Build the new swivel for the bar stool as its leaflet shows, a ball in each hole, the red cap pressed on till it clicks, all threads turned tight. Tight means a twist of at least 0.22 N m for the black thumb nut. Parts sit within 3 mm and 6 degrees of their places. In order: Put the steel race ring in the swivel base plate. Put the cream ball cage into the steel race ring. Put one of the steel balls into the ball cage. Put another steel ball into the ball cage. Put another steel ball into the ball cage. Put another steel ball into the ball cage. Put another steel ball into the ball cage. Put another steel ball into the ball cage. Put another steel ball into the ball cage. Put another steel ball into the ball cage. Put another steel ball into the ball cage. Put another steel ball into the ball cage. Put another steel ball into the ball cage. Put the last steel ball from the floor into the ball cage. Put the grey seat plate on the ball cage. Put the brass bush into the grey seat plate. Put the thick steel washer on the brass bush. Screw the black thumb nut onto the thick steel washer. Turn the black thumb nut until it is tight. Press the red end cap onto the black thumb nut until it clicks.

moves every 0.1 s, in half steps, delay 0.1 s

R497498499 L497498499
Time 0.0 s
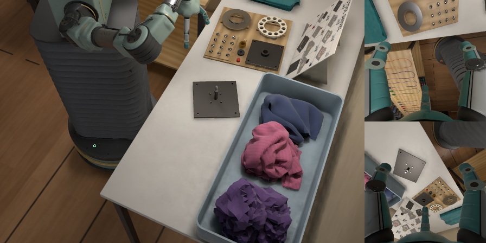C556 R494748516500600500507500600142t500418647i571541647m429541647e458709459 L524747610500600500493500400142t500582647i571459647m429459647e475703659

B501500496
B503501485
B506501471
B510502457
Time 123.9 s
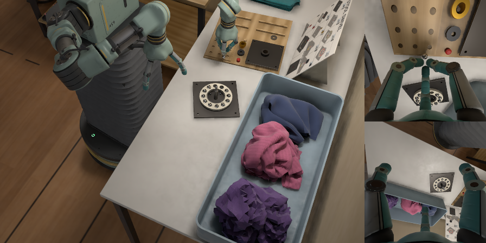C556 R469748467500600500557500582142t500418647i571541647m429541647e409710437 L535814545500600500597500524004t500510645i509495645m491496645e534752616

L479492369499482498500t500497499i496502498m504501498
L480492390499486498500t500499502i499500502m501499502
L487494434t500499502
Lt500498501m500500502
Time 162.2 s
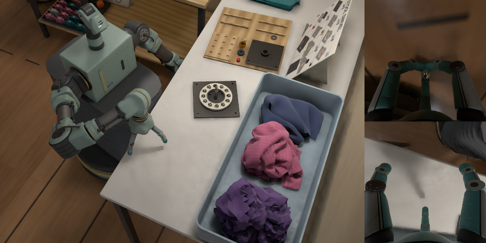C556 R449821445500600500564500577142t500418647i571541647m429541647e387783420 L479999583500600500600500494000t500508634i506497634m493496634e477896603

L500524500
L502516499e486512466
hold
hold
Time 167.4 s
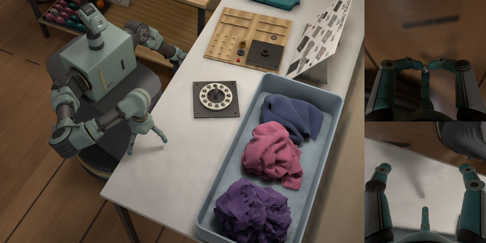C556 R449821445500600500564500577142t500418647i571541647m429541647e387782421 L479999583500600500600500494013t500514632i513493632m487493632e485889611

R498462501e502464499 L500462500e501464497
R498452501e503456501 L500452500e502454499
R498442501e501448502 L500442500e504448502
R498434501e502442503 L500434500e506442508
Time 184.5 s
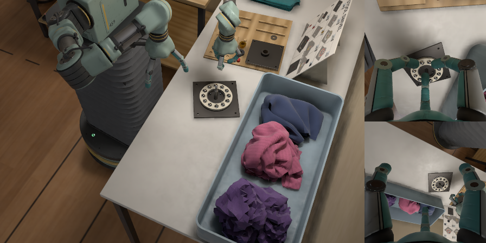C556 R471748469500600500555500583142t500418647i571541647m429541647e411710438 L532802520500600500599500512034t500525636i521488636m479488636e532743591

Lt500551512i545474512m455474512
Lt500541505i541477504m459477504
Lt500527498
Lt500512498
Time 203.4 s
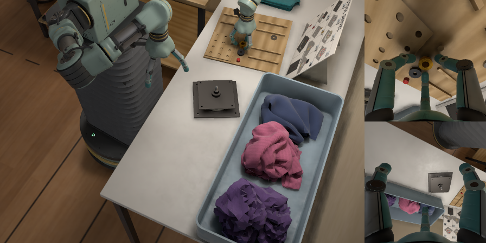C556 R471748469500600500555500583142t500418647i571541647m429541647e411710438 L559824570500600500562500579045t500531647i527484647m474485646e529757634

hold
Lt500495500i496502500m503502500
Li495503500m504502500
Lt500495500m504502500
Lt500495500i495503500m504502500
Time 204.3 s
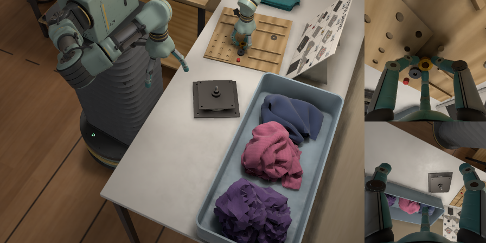C556 R471748469500600500555500583142t500418647i571541647m429541647e411710438 L559824570500600500562500579028t500522647i519489647m480488647e529757634

Lt500498499i497502499m501501500
Lt500494498i493504497m505503498
Lt500490497i489506495m509505496
Lt500492497i491506496m508504496
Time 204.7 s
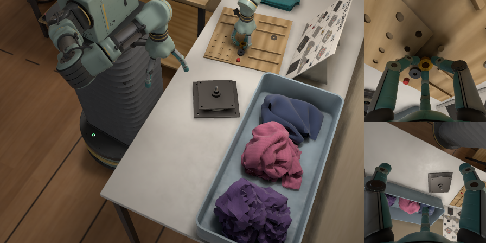C556 R471748469500600500555500583142t500418647i571541647m429541647e411710438 L559824570500600500562500579027t500521647i518489647m481489647e529757634

L498494501
L497480499
L494460492
L482440466
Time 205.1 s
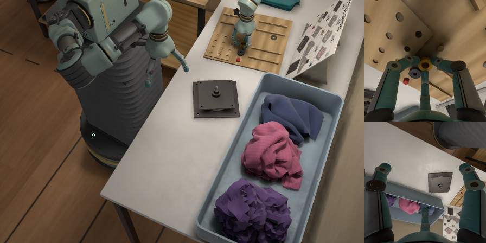C556 R471748469500600500555500583142t500418647i571541647m429541647e411710438 L559823570500600500562500579026t500521647i518489647m482489646e530756634

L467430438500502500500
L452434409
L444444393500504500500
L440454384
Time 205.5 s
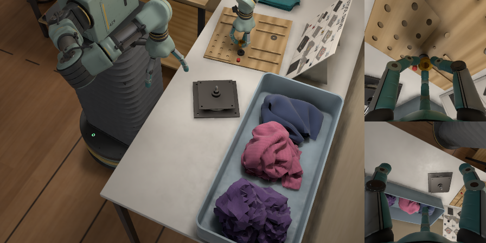C556 R471748469500600500555500583142t500418647i571541647m429541647e411710438 L554812559500600500563500578026t500521647i518489647m482489646e532751624

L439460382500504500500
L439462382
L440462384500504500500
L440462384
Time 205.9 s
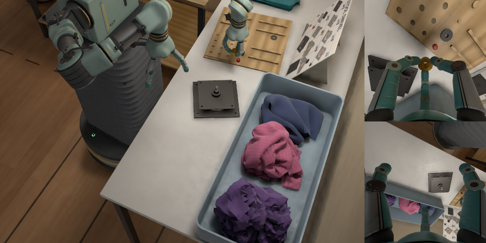C556 R471748469500600500556500583142t500418647i571541647m429541647e411710438 L545806540500600500564500577026t500521647i518489647m482489646e534749610

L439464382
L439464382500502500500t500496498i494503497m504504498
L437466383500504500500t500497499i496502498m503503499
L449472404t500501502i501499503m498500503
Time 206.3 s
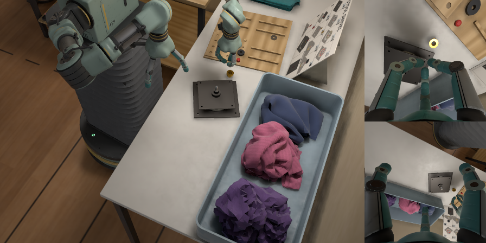C556 R471748469500600500556500583142t500418647i571541647m429541647e411710438 L533799517500600501565500576009t500514644i509495643m489493643e531745584

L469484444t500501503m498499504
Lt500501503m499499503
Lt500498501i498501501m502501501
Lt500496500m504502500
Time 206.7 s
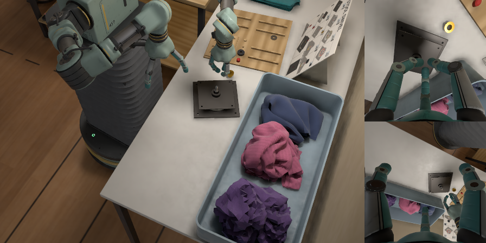C556 R471748469500600500555500583142t500418647i571541647m429541647e411710438 L528797507500600501566499575011t500514647i511494646m487493647e529744577

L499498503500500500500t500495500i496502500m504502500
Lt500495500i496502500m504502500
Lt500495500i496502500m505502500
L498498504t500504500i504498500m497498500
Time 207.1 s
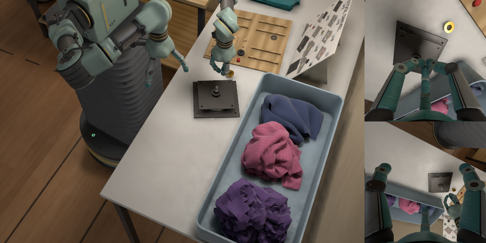C556 R471748469500600500555500583142t500418647i571541647m429541647e411710438 L528797507500600501566499575003t500509647i507496646m491495647e529744577

L503504512t500513500i512493500m489494500
L510512522497502499500t500521500i519489500m482490500
L515518529497512499500i516491500
L515518529498526501500m490494500
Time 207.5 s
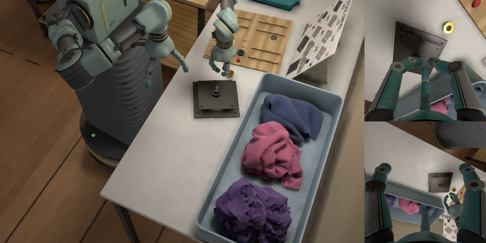C556 R471748469500600500555500583142t500418647i571541647m429541647e411710438 L529798509500600500567500574029t500523647i519489647m481489647e530745580

L512518528500536500500
L514516527500540500500
L514516527500542500500
L514516527500542500500
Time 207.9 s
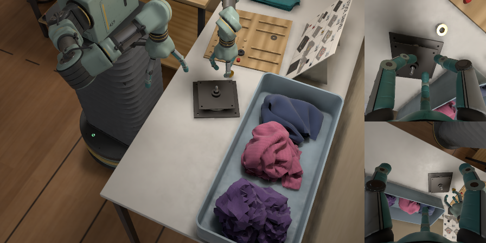C556 R471748469500600500555500583142t500418647i571541647m429541647e411710438 L532802513500600500581500559043t500529647i525485646m474485647e531746585

L514518527500542500500
L514518527500542500500
L515516529500542500500
L514516527500544500500
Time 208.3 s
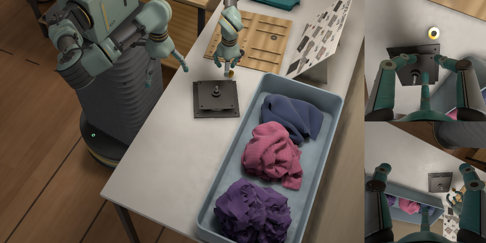C556 R471748469500600500555500583142t500418647i571541647m429541647e411710438 L535805518500600500593500536043t500529647i526485646m474485647e532746589

L514516527500542500500
L514516527500542500500
L512518528500542500500
L514518527500542500500
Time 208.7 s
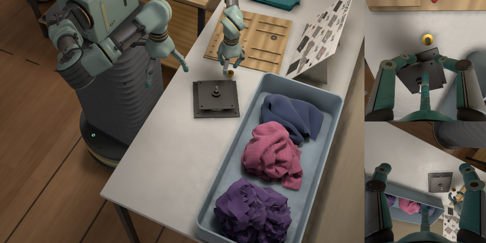C556 R471748469500600500555500583142t500418647i571541647m429541647e411710438 L537809522500600500599500511043t500529647i526485646m474485647e533746593

L512518525500542500500
L511520524499542498500
L509524520499542498500
L507526517500542500500
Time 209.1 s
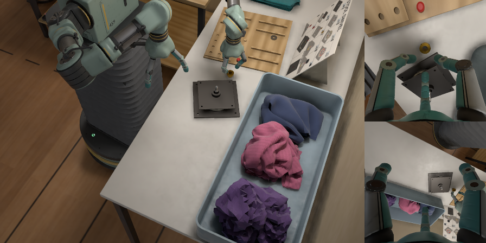C556 R471748469500600500555500583142t500418647i571541647m429541647e411710438 L540813526500600500599500485043t500529647i526485646m474485647e533747597

L506534515500532500500
L506540513500522500500
L501540509
L501532504
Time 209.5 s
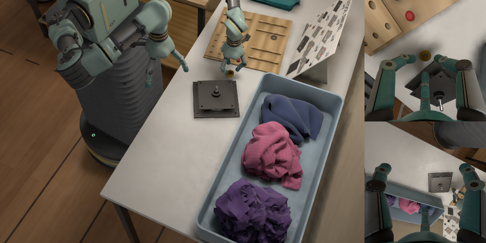C556 R471748469500600500555500583142t500418647i571541647m429541647e411710438 L541819529500600500594500466043t500529647i526485646m474485647e533750598

hold
L498506501
hold
hold
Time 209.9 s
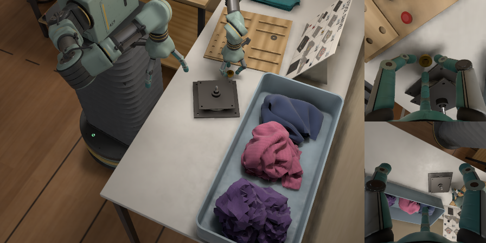C556 R471748469500600500555500583142t500418647i571541647m429541647e411710438 L541823529500600500594500466043t500529647i526485646m474485647e533752598

L498508501
L498518501
L498522501
L498518501
L498510501
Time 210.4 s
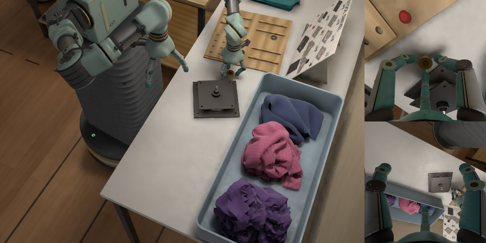C556 R471748469500600500555500583142t500418647i571541647m429541647e411710438 L541826529500600500594500466043t500529647i526485646m474485647e533754598

L498504501
hold
hold
hold
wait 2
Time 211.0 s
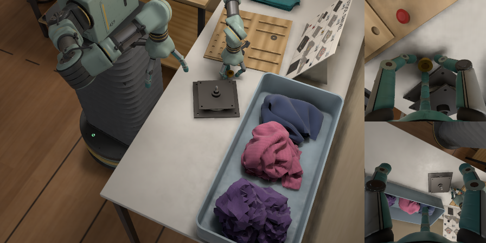C556 R471748469500600500555500583142t500418647i571541647m429541647e411710438 L541827529500600500594500466043t500529647i526485646m474485647e533755598

L499498503
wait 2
Lt500494500i496502500m505503500
hold
Lt500494500i496502500
Lt500494500i496503500m505503500
Lt500494500i496503500m505503500
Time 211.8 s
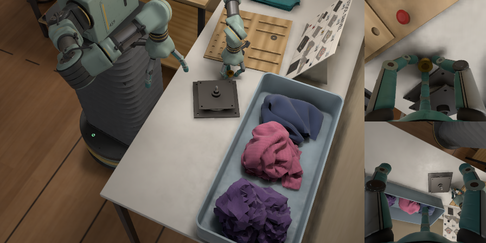C556 R471748469500600500555500583142t500418647i571541647m429541647e411710438 L541827529500600500594500466034t500524647i522487646m478487647e533755598

Lt500494500i496503500m505503500
Lt500499499i498501500m501501499
Lt500495497i494503497m507504496
Lt500490495i488507494m513508493
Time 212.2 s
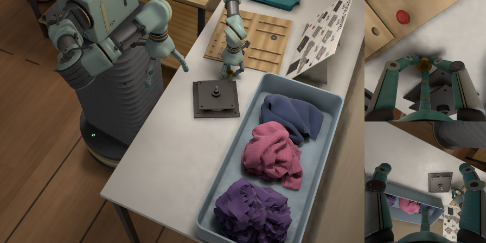C556 R471748469500600500555500583142t500418647i571541647m429541647e411710438 L541827529500600500594500466028t500520647i520489647m481489647e533755598

Lt500486494i483510491m517510491
L498488501t500488495i486508493m514508493
L498472501t500491496i489506494m511506495
L494452495500494500500
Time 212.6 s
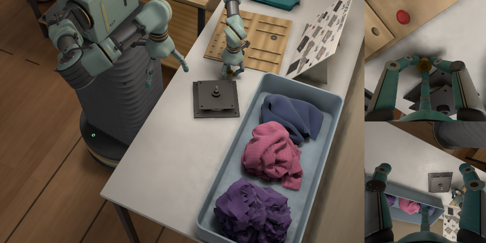C556 R471748469500600500555500583142t500418647i571541647m429541647e411710438 L541826529500600500594500466024t500519646i519489646m482490646e533754598

L487436485500484500500
L479430469500472500500i489507495
L472434456500464500500
L468442447500460500500
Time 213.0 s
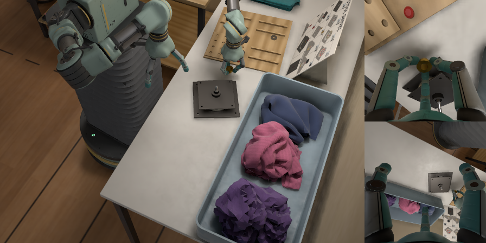C556 R471748469500600500555500583142t500418647i571541647m429541647e411710438 L539816526500600500597500476025t500519646i519489646m482490646e533748595

L465448442500458500500
L464450440500458500500
L461450439500458500500
L462452441500460500500
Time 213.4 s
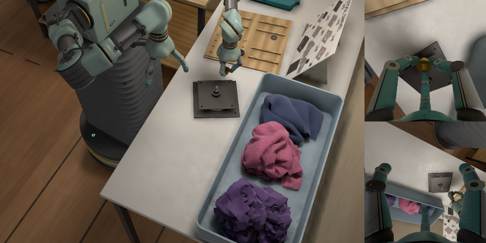C556 R471748469500600500556500583142t500418647i571541647m429541647e411710438 L534807515500600500600500501025t500519646i519489646m482490646e531745584

L464452440500460500500
L464454440500458500500
L463460438500458500500
L466476446500464500500i488507495m511505495
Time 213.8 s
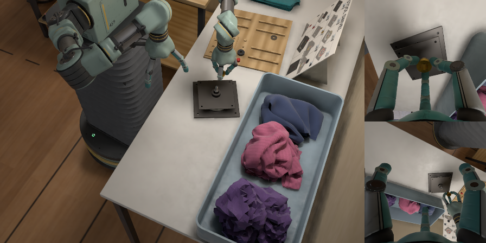C556 R471748469500600500555500583142t500418647i571541647m429541647e411710438 L528800505500600500597500523025t500519646i519489646m482490646e528742576

L473502458500476500500
L483522475497486499500
L490528490
L497522499
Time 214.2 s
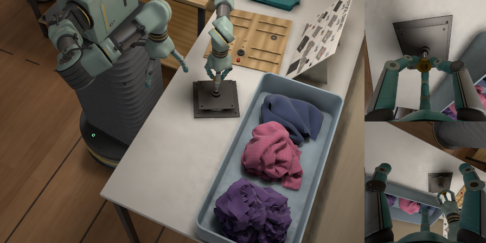C556 R471748469500600500555500583142t500418647i571541647m429541647e411710438 L523800496500600500591500541025t500518646i520489646m483489646e525743567

L499510503500500500500
hold
hold
hold
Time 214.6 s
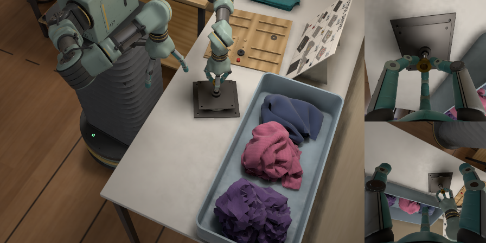C556 R471748469500600500555500583142t500418647i571541647m429541647e411710438 L523803496500600500591500541025t500518646i520489646m483489646e524744567

L499498503
L501500502
L501502502
L501504502
L499506503
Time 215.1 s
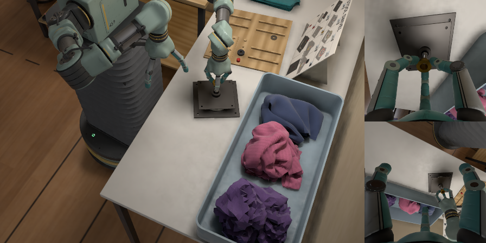C556 R471748469500600500555500583142t500418647i571541647m429541647e411710438 L523803496500600500591500541025t500518646i520489646m483489646e524745567

L499508503
L498510504
L499512503
L499512503
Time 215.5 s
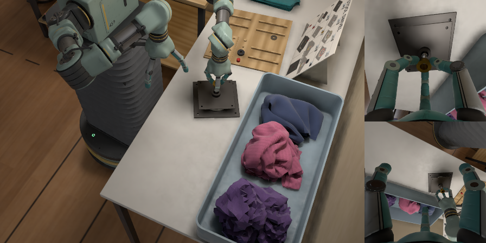C556 R471748469500600500555500583142t500418647i571541647m429541647e411710438 L523805496500600500591500541025t500518646i520489646m483489646e524746567

L499510503
L498510504
L498510504
L499512503
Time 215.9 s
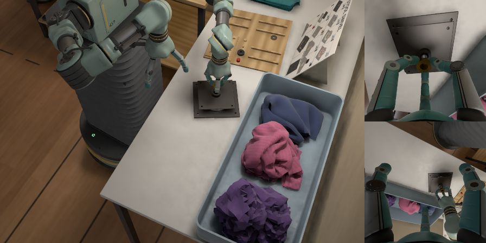C556 R471748469500600500555500583142t500418647i571541647m429541647e411710438 L523808496500600500591500541025t500518646i520489646m483489646e524748567

L499510503
L499510503
L499510503
L499512503
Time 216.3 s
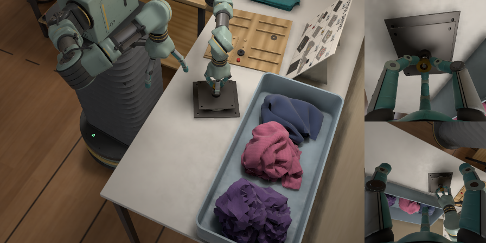C556 R471748469500600500555500583142t500418647i571541647m429541647e411710438 L523810496500600500591500541025t500518646i520489646m483489646e524749567

L499512503t501492497i487507494
L498510501
L497510502
L497510502
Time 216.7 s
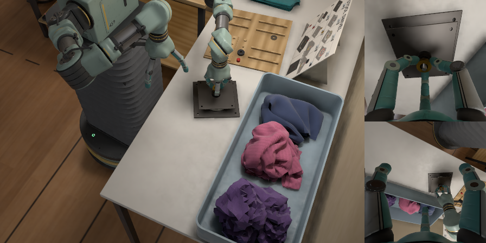C556 R471748469500600500555500583142t500418647i571541647m429541647e411710438 L523812496500600500591500541025t500519646i519489646m483489646e524751567

L498510504
L499510503
L499512503
hold
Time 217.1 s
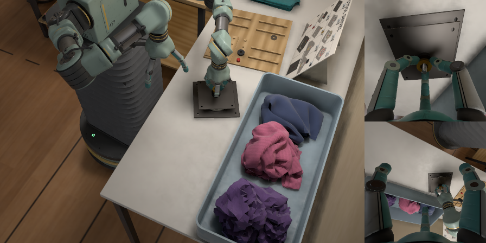C556 R471748469500600500555500583142t500418647i571541647m429541647e411710438 L523815496500600500591500541025t500519646i519489646m482490646e524752567

L499496503t501491496i486507494
Lt501490496i485507493m511505496
L499496503t501490496
Lt501490496m512506495
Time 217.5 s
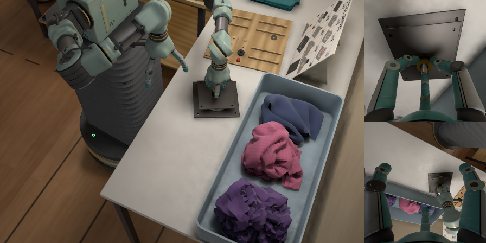C556 R471748469500600500555500583142t500418647i571541647m429541647e411710438 L523815496500600500591500541025t500519646i519489646m482490646e524752567

Lt501491496
hold
Lt501492497i487507494m511505496
Lt501494497i489506495m509504496
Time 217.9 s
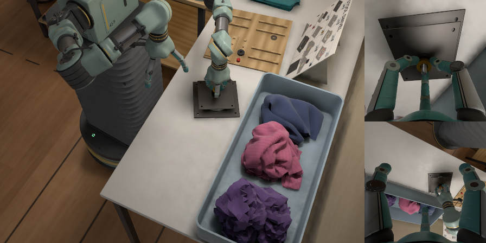C556 R471748469500600500555500583142t500418647i571541647m429541647e411710438 L523815496500600500591500541025t500518646i519489646m482489646e524752567

Lt500498499i496502498m503502499
Lt500501500i501500500m499500500
Lt500502500i502499500m498499500
Lt500503500i503498500m498498500
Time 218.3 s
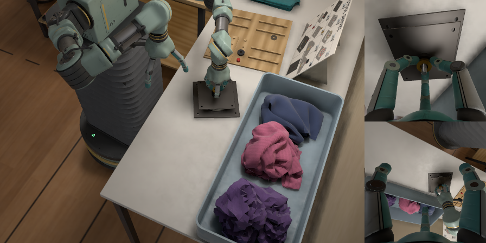C556 R471748469500600500555500583142t500418647i571541647m429541647e411710438 L523815496500600500591500541028t500520647i520488646m481489647e524752567

Lt500504500i503498500m497498500
Lt500508500i505497500m495497500
Li503499500
hold
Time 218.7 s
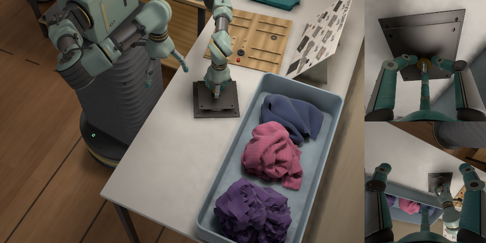C556 R471748469500600500555500583142t500418647i571541647m429541647e411710438 L523815496500600500591500541037t500526647i524486646m477487647e524752567

hold
hold
L497496502
L494494502
L492478503
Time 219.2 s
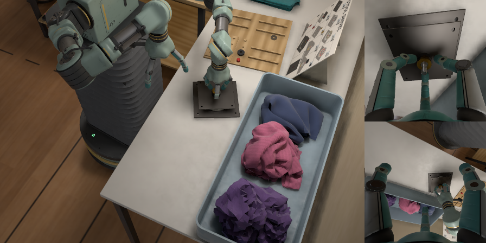C556 R471748469500600500555500583142t500418647i571541647m429541647e411710438 L523815496500600500591500541042t500529647i525486646m475486647e524752567

L496460505
L507442514
L521436527
L525448534
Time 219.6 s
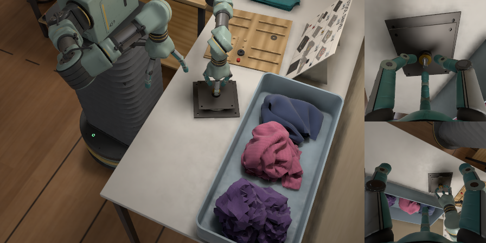C556 R471748469500600500555500583142t500418647i571541647m429541647e411710438 L524807498500600500591500541042t500529647i525486646m475486647e525747569

L524466532
L515486521
L508494512
hold
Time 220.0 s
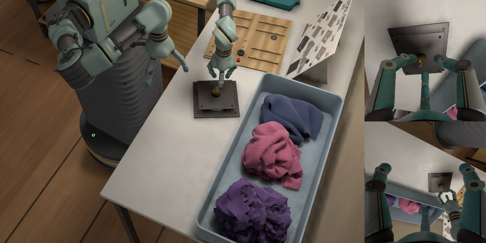C556 R471748469500600500555500583142t500418647i571541647m429541647e411710438 L527803502500600500591500541042t500529647i525486646m475486647e527744573

hold
hold
L498478504t500496500i498501500m503502500
L503462508t500495500i496502500m504502500
L521454527500502500500
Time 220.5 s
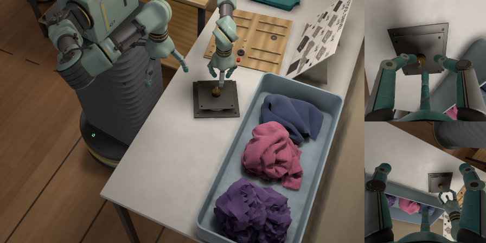C556 R471748469500600500556500583142t500418647i571541647m429541647e411710438 L528801502500600500591500541039t500527647i524486646m476486647e527742573

L539462551500504500500t500498499i497501499m503502499
L563478578500506500500t500493498i492504497m508505497
L579496594500508500500t500499500i499500500m500501500
L587512603500510500500t500501501
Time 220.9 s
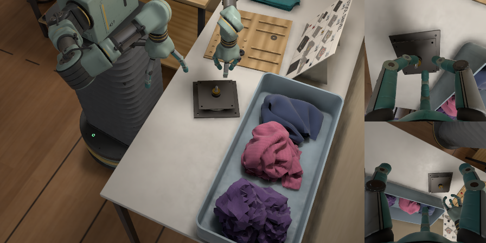C556 R471748469500600500555500583142t500418647i571541647m429541647e411710438 L535796511500600500592500538027t500522646i519489645m482489645e531739584

L587520606500510500500
L587526606500508500500
L585526604500508500500
L585526604500508500500
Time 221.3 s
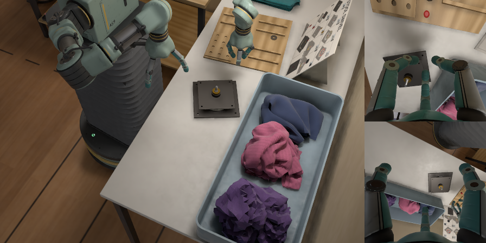C556 R471748469500600500555500583142t500418647i571541647m429541647e411710438 L551800529500600500594500533031t500524647i520488646m479489646e534740600

L585526604502508499500
L585526604502508499500
L587524603500510500500
L587524603500510500500
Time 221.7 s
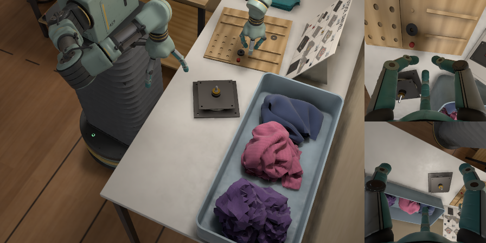C556 R471748469500600500555500583142t500418647i571541647m429541647e411710438 L565804545500600500596500529031t500524647i520488646m479489646e534742609

L587524603499510498500
L584526602501508497500
L584528602502508499500
L583532601502508499500
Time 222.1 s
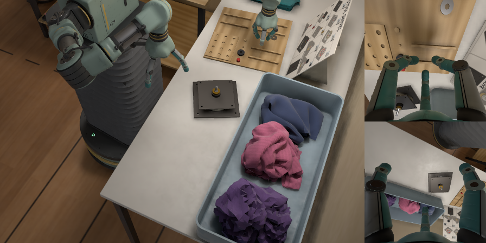C556 R471748469500600500555500583142t500418647i571541647m429541647e411710438 L582810565500600500597500523031t500524647i520488646m479489646e534744617

L579538594500508500500
L563544578501508497500
L544550557
L525544534
